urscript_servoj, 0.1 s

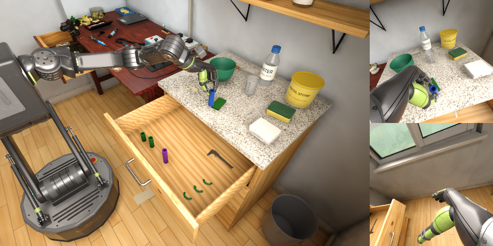R joints 74 33 -38 98 -113 87 -91, 559 -85 371, 4 77 -64, 93 -27 -26, 96, tips 15 -12 123, 21 106 124, 4 106 125, -13 107 122, -28 104 102. L joints 51 74 -21 84 36 -96 91, 471 653 293, 42 3 -91, 9 -100 1, 8, tips 15 -30 124, 15 -63 125, 7 -45 63, -10 -43 56, -22 -42 51. Torso joints 244. Camera 880 182 766, -53 44 -73, 64 77 0
servoj([1.2928, 0.5737, -0.6648, 1.7130, -1.9804, 1.5112, -1.5904]) # right
rq_move(0) # right
set_thumb([0.015, -0.012, 0.123]) # right
set_index([0.021, 0.106, 0.124]) # right
set_middle([0.004, 0.106, 0.125]) # right
set_ring([-0.013, 0.107, 0.122]) # right
set_little([-0.028, 0.104, 0.102]) # right
servoj([0.8947, 1.2885, -0.3687, 1.4667, 0.6299, -1.6817, 1.5861]) # left
rq_move(233) # left
set_thumb([0.015, -0.030, 0.124]) # left
set_index([0.015, -0.063, 0.125]) # left
set_middle([0.007, -0.045, 0.063]) # left
set_ring([-0.010, -0.043, 0.056]) # left
set_little([-0.022, -0.042, 0.051]) # left
set_torso([0.244])

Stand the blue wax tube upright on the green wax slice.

servoj([0.9404, 1.2713, -0.3965, 1.3262, 0.5667, -1.6260, 1.5575]) # left
rq_move(255) # left
set_thumb([0.016, -0.039, 0.121]) # left
set_index([0.017, -0.053, 0.123]) # left
set_ring([-0.010, -0.044, 0.055]) # left
